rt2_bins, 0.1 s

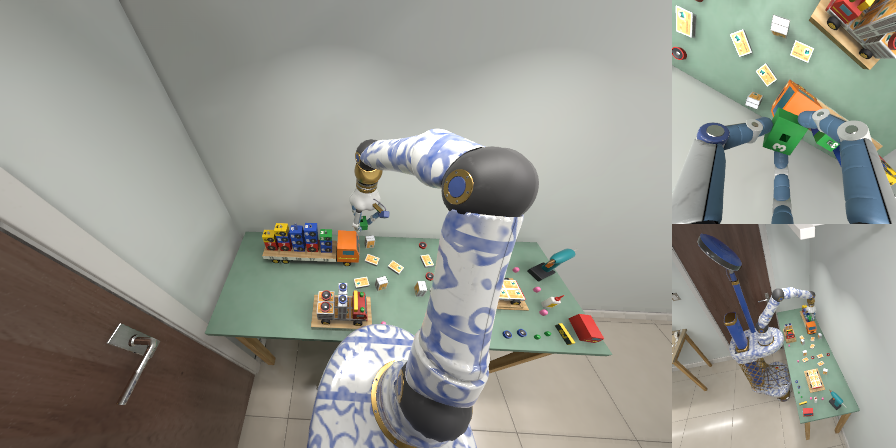R 522 99 243, 1 0 -100, -9 100 0, 39, tips 0 -23 144, 27 11 146, -28 12 145. Base. Camera 18 156 799, 66 4 -75, 6 -100 0

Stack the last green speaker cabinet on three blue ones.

0 127 147 130 128 127 158 212 128 128 128 128 128 128 128 128 128 128 128 128
